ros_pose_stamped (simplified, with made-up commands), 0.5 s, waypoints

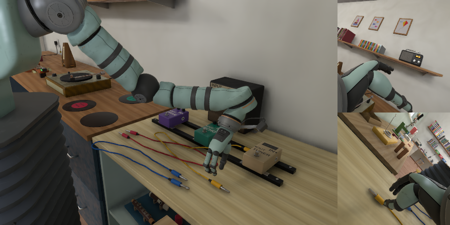R -55 -634 820, 0 0 -100, -64 77 0, 23, tips 12 21 105, 18 57 105, 3 57 105. L 484 69 1176, 12 -98 -14, -91 -5 -41, 81, tips 13 10 103, 18 -89 104, 3 -89 105. Camera -629 -482 1234, 92 -2 -39, -2 -100 0
right_pose: {position: {x: -0.0550, y: -0.6336, z: 0.8199}, orientation: {x: 0.340, y: -0.940, z: 0.001, w: 0.001}}
right_gripper: {position: 0.0227}
right_thumb: {thumb_x: 0.0125, thumb_y: 0.0215, thumb_z: 0.1047}
right_index: {index_x: 0.0179, index_y: 0.0569, index_z: 0.1054}
right_middle: {middle_x: 0.0032, middle_y: 0.0567, middle_z: 0.1052}
left_pose: {position: {x: 0.4837, y: 0.0689, z: 1.1763}, orientation: {x: 0.446, y: -0.610, z: 0.570, w: 0.321}}
left_gripper: {position: 0.0806}
left_thumb: {thumb_x: 0.0127, thumb_y: 0.0103, thumb_z: 0.1033}
left_index: {index_x: 0.0178, index_y: -0.0890, index_z: 0.1043}
left_middle: {middle_x: 0.0034, middle_y: -0.0895, middle_z: 0.1053}

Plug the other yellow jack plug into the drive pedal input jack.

right_pose: {position: {x: -0.0540, y: -0.6316, z: 0.7688}, orientation: {x: 0.336, y: -0.942, z: -0.001, w: -0.001}}
right_gripper: {position: 0.0229}
right_thumb: {thumb_x: 0.0126, thumb_y: 0.0215, thumb_z: 0.1047}
right_index: {index_x: 0.0172, index_y: 0.0574, index_z: 0.1054}
right_middle: {middle_x: 0.0033, middle_y: 0.0564, middle_z: 0.1056}
left_pose: {position: {x: 0.4836, y: 0.0689, z: 1.1764}, orientation: {x: 0.445, y: -0.610, z: 0.571, w: 0.321}}
